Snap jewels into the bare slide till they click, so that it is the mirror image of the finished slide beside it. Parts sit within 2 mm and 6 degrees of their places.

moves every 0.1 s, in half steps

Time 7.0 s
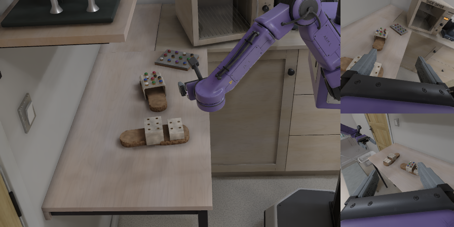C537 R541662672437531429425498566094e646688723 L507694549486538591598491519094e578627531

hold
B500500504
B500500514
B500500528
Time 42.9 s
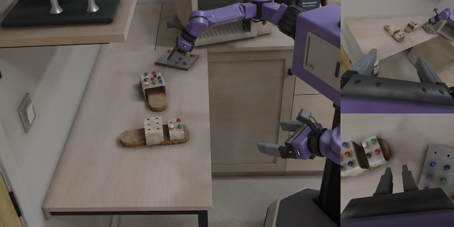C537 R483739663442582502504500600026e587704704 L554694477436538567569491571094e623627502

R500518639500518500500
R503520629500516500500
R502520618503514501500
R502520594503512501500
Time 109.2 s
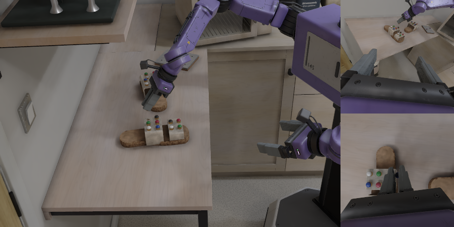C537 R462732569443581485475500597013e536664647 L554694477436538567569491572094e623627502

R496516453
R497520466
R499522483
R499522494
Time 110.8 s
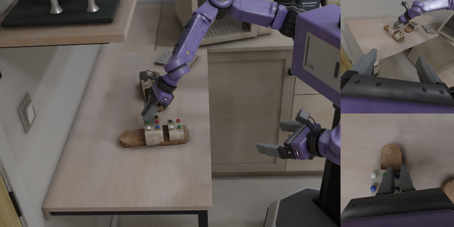C537 R461738563443581485474500597018e534667640 L553694477436539567569491572094e623627502

R504492500
R502478499
R500464500
R504450500
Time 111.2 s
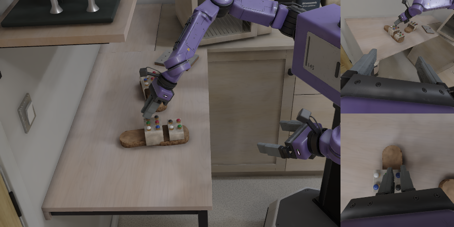C537 R461733563443581485475500597018e534666641 L554694477436538567569491572094e623627502

R514446502500500500540
R529440502500500500540
R544438504500500500540
R555444505500500500515
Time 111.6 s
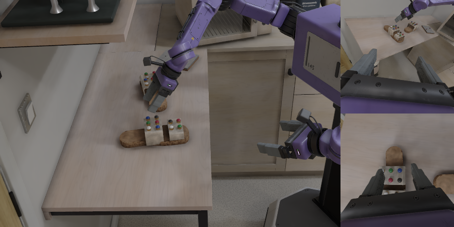C537 R467723564443580485474500597070e536661644 L554694477436538567569491571094e623627502

R559456508
R554474506
R544488504
R528498503
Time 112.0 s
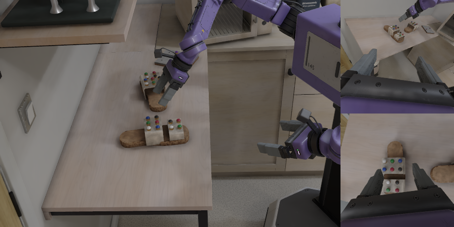C537 R476718565442580485475500597070e539656648 L554694477436538567569491571094e623627502

hold
hold
hold
hold
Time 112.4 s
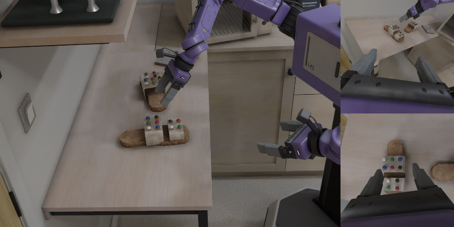C537 R476718565443580485475500597070e540656649 L554694477436538567569491572094e623627502

hold
hold
hold
hold
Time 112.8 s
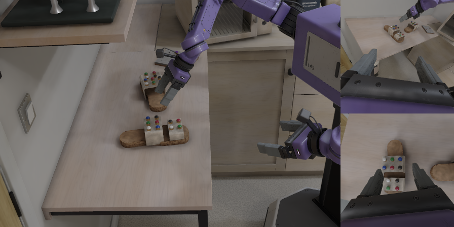C537 R476718565443581485475500597070e540656649 L554694477436538567569491572094e623627502

done
